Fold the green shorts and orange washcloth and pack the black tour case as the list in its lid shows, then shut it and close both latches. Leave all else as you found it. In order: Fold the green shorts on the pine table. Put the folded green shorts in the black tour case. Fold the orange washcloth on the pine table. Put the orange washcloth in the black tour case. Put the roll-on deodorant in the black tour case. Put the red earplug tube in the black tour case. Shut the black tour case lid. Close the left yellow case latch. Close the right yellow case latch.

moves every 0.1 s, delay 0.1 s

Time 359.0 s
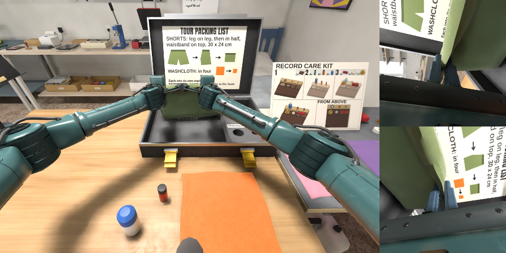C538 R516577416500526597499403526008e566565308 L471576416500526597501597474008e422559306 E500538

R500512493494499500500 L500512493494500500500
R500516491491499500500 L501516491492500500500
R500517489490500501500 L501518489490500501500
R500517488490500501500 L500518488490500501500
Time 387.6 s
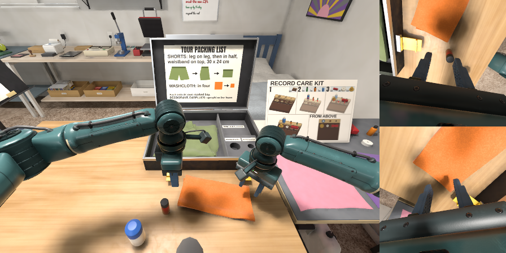C538 R550627326498600500422498563042e612570283 L488607324500600500500500400046e417561304 E500538

R500506498502487503500 L475488480
R500506498501487502500 L473488478500500501506
R500507498501486502500 L471489477
R500507498502486503500 L470489476499500500507
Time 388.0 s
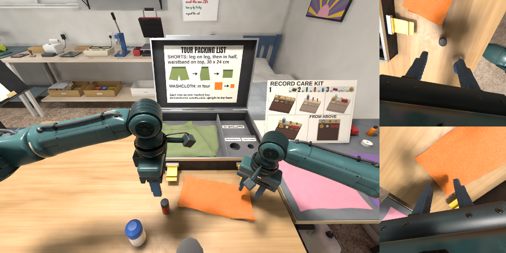C538 R550630325494600501411494546042e614571280 L478602315500600501500501400059e405558299 E500538

R500507497502486503500 L468488475
R499506497502487502500 L468489475499500500503
R499505498502490502500 L474492480
R500504499501493502500 L482495486
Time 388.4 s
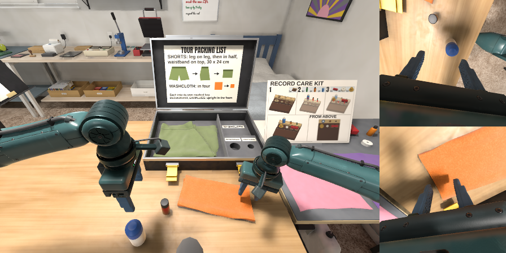C538 R550633324490599502404490526042e615571278 L464597305501600500501500400069e392556290 E500538

R501503500500496501500 L491497492
L497499498500500501500
R500500500 L500500500
hold
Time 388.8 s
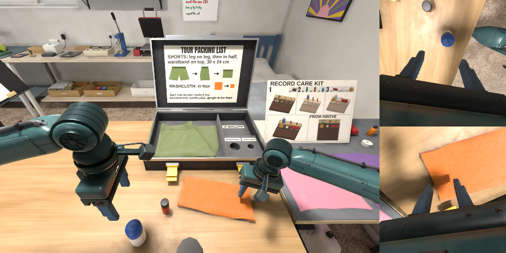C538 R550634323488599502403488519042e616571278 L459595300500600500500500400069e387555286 E500538

hold
R500502500
R500504500
R500507500
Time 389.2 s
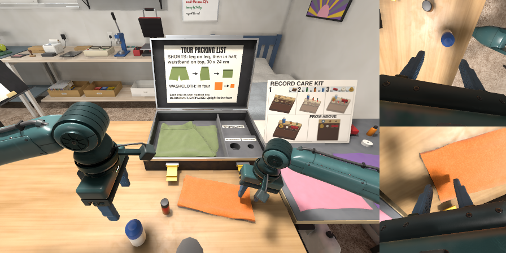C538 R550634323488599502403488519042e616571278 L460595300500600500501500400069e388555286 E500538

R501509500
R501510500501500500500
R501510500
R501508500
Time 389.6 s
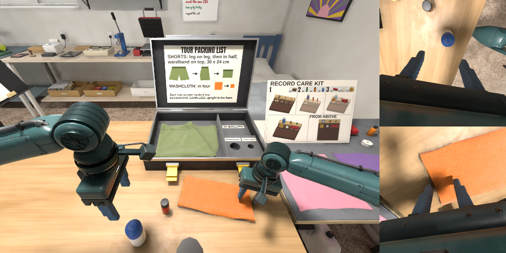C538 R550638323488599502403488519042e615572277 L460595300500600500501500400069e388555286 E500538

R500505500
hold
R500501500
hold
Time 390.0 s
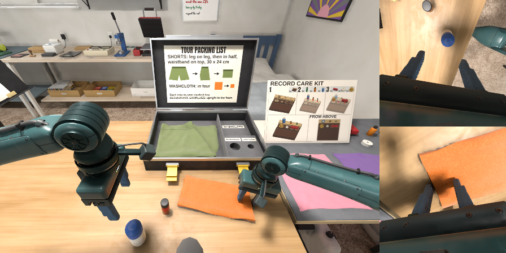C538 R550640323488599503403488519042e615573277 L460595300500600500501500400069e388555286 E500538

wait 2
R500501500
R500503500
R499503500
R499503500
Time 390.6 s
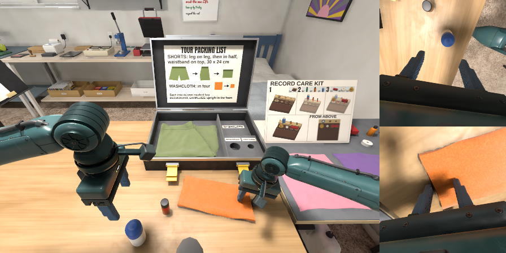C538 R550641323488599503403488519042e615574277 L460595300500600500501500400069e388555286 E500538

R500503500
R500503500
R499503500
R499503500
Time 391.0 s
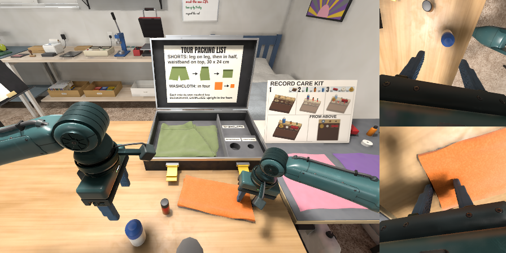C538 R550642323488599503403488519042e615574277 L460595300500600500501500400069e388555286 E500538

R500503500
R500503500500500500497
R499503500
R498503500500500500496
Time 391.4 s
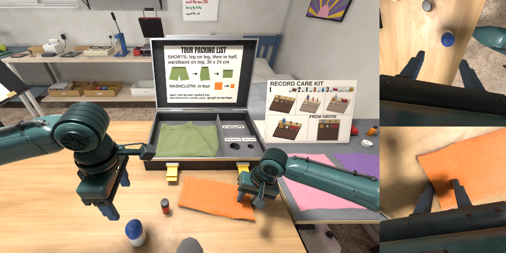C538 R550643323488599503403488519039e615574277 L460595301500600500501500400069e388555286 E500538

R497502500
R497502500500500500496
R497503501
R498502500500500500495
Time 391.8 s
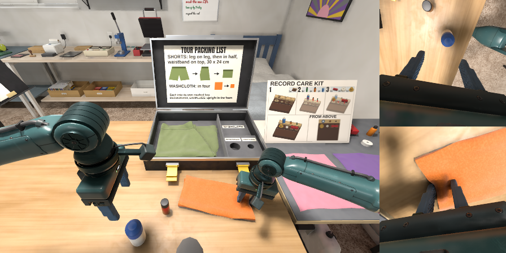C538 R549643324488599503403488519031e614575278 L460595300500600500501500400069e388555286 E500538

R498502500
R498503500500500500496
R497502500
R498502500499500500495
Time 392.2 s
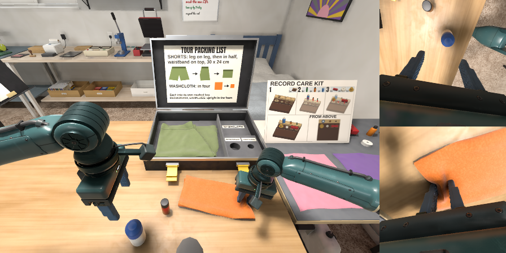C538 R548643324488599503403488519022e613575278 L460595301500600500501500400069e388555286 E500538

R497503500
R498503500500500500495
R497503500
R498503500500500500495
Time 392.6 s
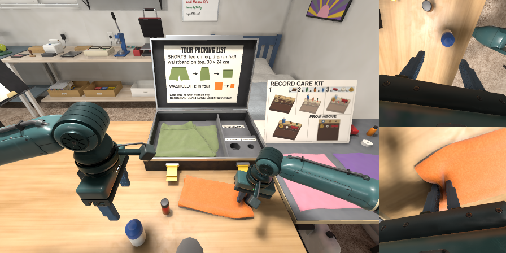C538 R547643324488599503403488519014e613575279 L460595301500600500501500400069e388555286 E500538

R498503500
R499503499499500499497
R499503499
R499504499
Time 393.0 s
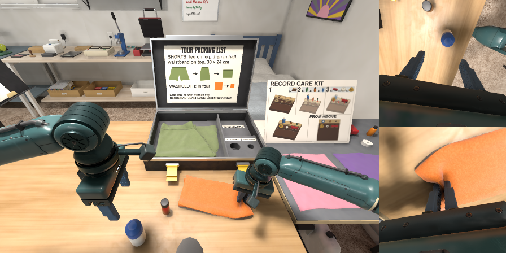C538 R546642324488599503403488519008e612575279 L460595301500600500501500400069e388555286 E500538

hold
R500503499
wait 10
R500504499
hold
R500503499
hold
hold
hold
hold
hold
hold
hold
R500504499
hold
R500503499
hold
hold
hold
hold
hold
hold
hold
hold
R500504499
hold
R500503499
hold
hold
hold
hold
hold
hold
hold
R500504499
hold
R500503499
hold
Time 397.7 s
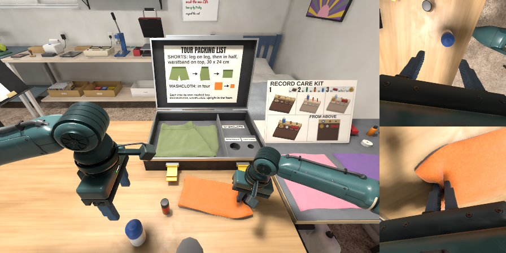C538 R546642324489599503403488519008e612576280 L460595301500600500501500400069e388555286 E500538

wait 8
R500499500
R499497499
R497493499499501499500
R496488500499501498500
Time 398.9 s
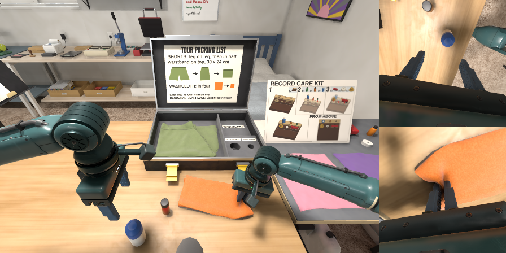C538 R546641324489599503403489519008e612575280 L460595300500600500501500400069e388555286 E500538

R495485501499500498500
R495485500
R494485500499500498500
R493485501499500497500
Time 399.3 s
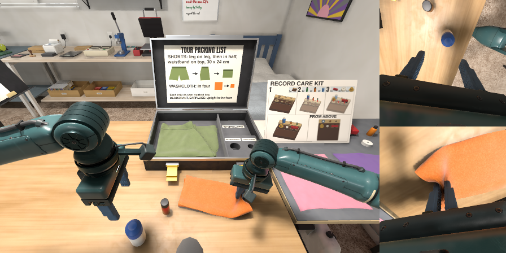C538 R544635324491600501402491520008e611574282 L460595300500600500501500400069e388555286 E500538

R492486502499500497500
R491487502499500498500
R491488502500500498500
R490489502500500497500
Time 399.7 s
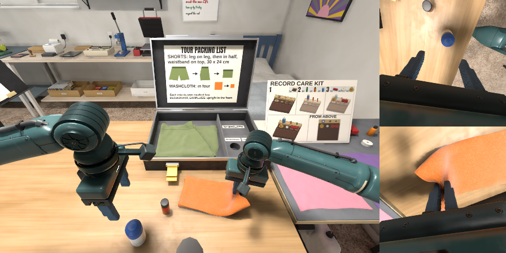C538 R540629325495600500402495520008e607573286 L460595300500600500501500400069e388555286 E500538

R489490502499500497500
R489491502499500497500
R489492502499500497500
R488492502499500496500
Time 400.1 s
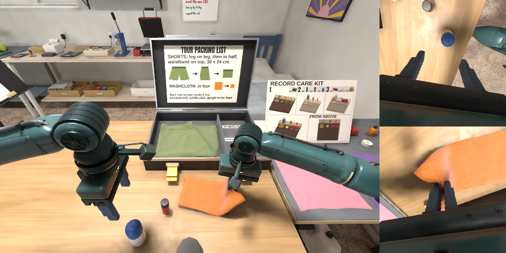C538 R536625326499600500402499520008e603572291 L460595300500600500501500400069e388555286 E500538

R487493502499500496500
R487493503500500496500
R487495503499500496500
R486495503499500496500
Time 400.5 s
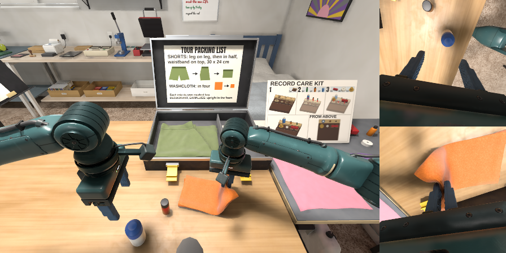C538 R530622327505600499402505520008e596571296 L460595300500600500501500400069e388555286 E500538

R488497502
R492498501500500498500
R496499501
hold
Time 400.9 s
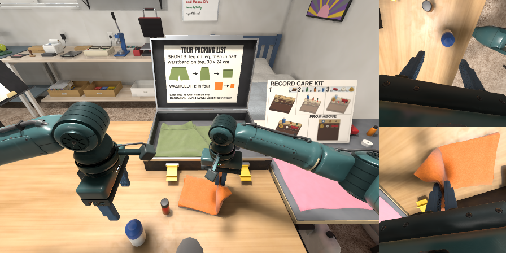C538 R526621328508600498402509520008e590571299 L460595300500600500501500400069e388555286 E500538

hold
hold
R497500500500500499500
R494500501499500498500
R490501502499500496500
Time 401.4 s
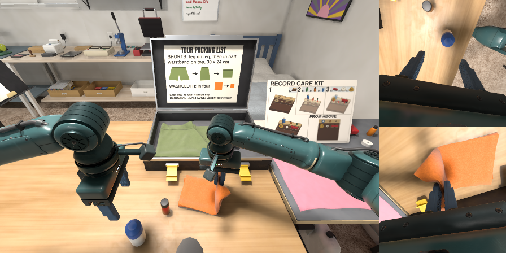C538 R525621328509600498402509520008e588570300 L460595300500600500501500400069e387555286 E500538

R488502503499500494500
R487502503499500493500e478492511
R487503503499500494500e479487512
R487503503499500494500e478490510
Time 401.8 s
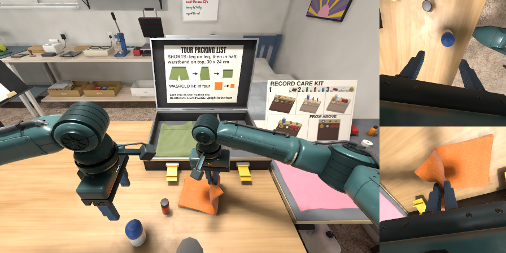C538 R520622329518598496404518520008e580569304 L460595300500600500501500400069e388555286 E500538

R488504502499500494500e478492508
R489504502499499494500e477490508
R489505503499499494500e476492507
R489506503499500493500
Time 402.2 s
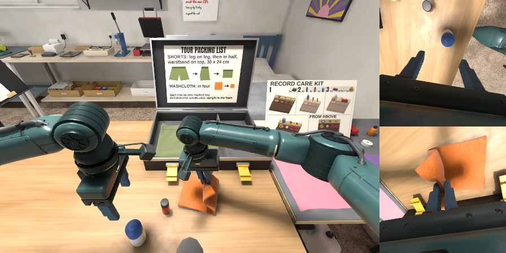C538 R514624330526596495405527518008e571565307 L460595300500600500501500400069e388555286 E500538

R490506502499500493500
R490507502499500493500e476497502
R491508502499500493500e475492503
R491509502499500493500e475495501
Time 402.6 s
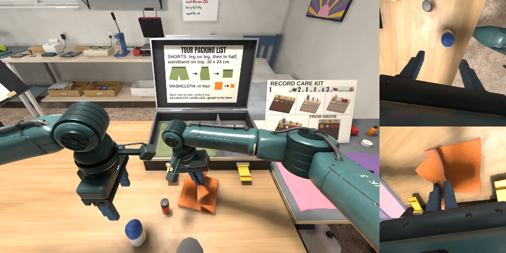C538 R510627331536593493409537518008e561564309 L460595300500600500501500400069e388555286 E500538

R491510502499500494500e475500499
R491512501499500494500e474505497
R492511502499500494500
R494509501499500495500
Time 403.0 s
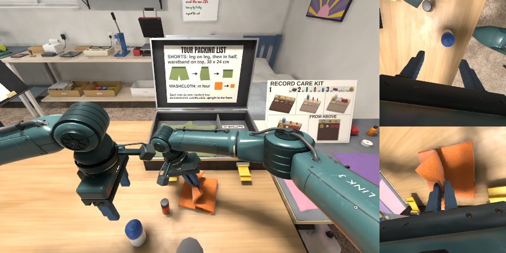C538 R506631332545589491413546517008e550563309 L460595300500600500501500400069e388555286 E500538

R496506501499500496500
R498504500
hold
hold
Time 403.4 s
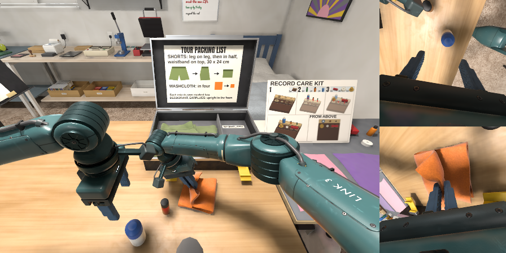C538 R505633332549587490415550517008e543565307 L460595300500600500501500400069e388555286 E500538

hold
R500500501501500500507
R499500501501500500522
hold
R499500500500500500523
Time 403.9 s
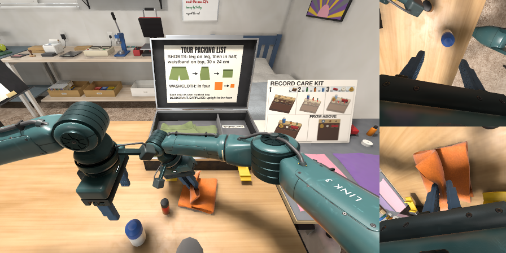C538 R505633332549587491415550517020e543565307 L460595300500600500501500400069e388555286 E500538

R499499500500500501500
R498497500500500502518
R498496501500500502500
R498496501501500502500
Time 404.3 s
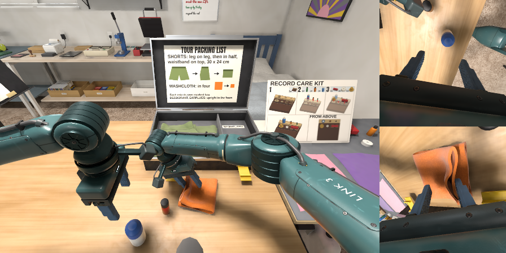C538 R504633332548587491414549517051e543564307 L460595300500600500501500400069e388555286 E500538

R498494500501500504500
R498490500501500506500
R498488500501500507500
R497488500501500507500
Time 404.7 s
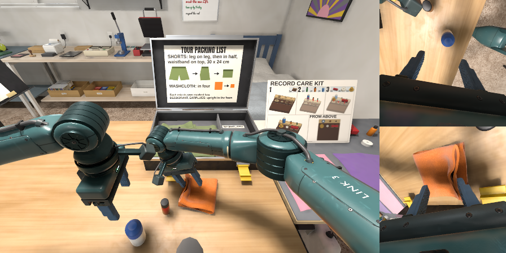C538 R503630333542590492412543518056e547563308 L460595300500600500501500400069e388555286 E500538

R497488501501500507500
R498488501501500507500
R498488500501500507500
R498489500501501506500
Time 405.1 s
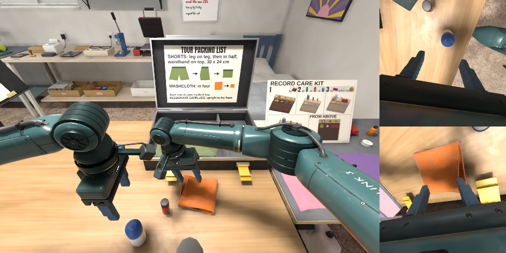C538 R502625333533594494407533518056e553561309 L460595300500600500501500400069e388555286 E500538

R499493500501501504500
hold
hold
hold
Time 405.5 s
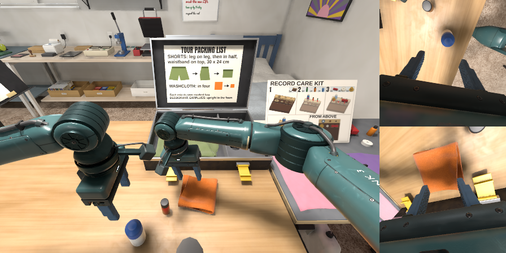C538 R502622333527596495406527519056e556560310 L460595300500600500501500400069e388555286 E500538

R503500499500499501500 L494497501
R508500498501499504497 L487493501500500500496
R513501498501500507500 L479488501
R516502497501500508496 L473485501500500500495
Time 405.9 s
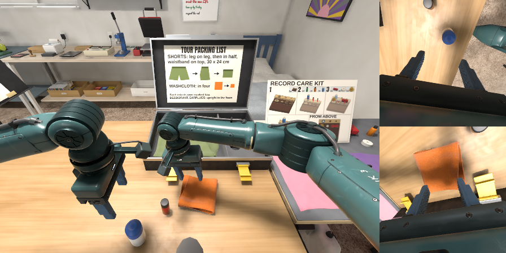C538 R503622332524597496405525519054e560560310 L457594301500600500501500400068e386554284 E500538

R517503497501500509500 L469484502
R515504497502500509500 L468484502500500500497
R513504498502500509500 L468485502
R512504498501500509500 L468486502502499500500
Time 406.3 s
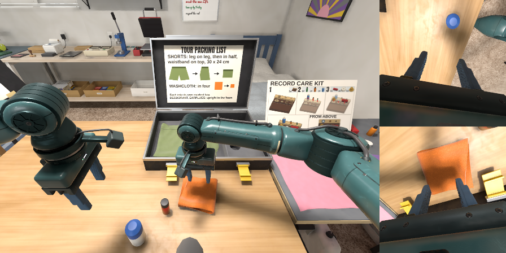C538 R510623331512599498403512519050e574562308 L444587301500600500501500400060e377549273 E500538

R511505498501500508500 L468486503505499500500
R510505498501500507497 L468486504508500501500
R509506498501500506500 L468487504510500501500
R509508498501500506500 L468487504510500500500
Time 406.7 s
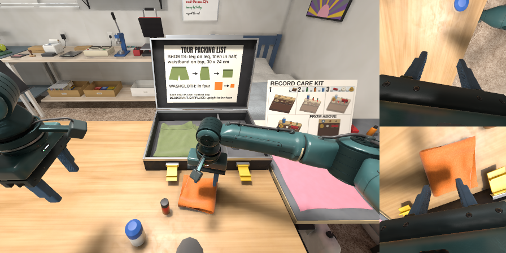C538 R515625331499600500402499519050e584564304 L431581302500600507501507400060e370545258 E500538

R508509499501500506500 L467487504510500500500
R507509499502500506500e516502491 L467488504510500500500
R506510499502500506500 L467488504510500500500
R505510499501500506500 L467488504510500501500
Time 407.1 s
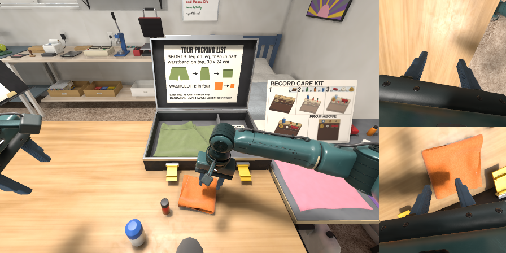C538 R518628330491600502402490519047e592567300 L417575304500598522501522402060e366541240 E500538

R503509499500500505500 L473491503508500501500
R501506500501500503500 L482494503506500500500
R500503500 L491497502
hold
